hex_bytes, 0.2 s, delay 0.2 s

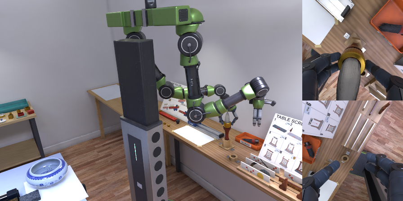R 536 619 1242, 0 100 0, -41 0 -91, 49, tips 0 -34 146, 12 33 147, -12 32 147. L 453 746 1508, -7 100 3, 93 7 -36, 43, tips 0 30 145, 12 -30 146, -12 -30 146. Base. Camera 1735, -3 34 94, 100 9 0

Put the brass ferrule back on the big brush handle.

8008008008008008009BD8008008008008008008008008007F77FA7F981583BC4FC6480080D8078007F38068007ED80D800800800
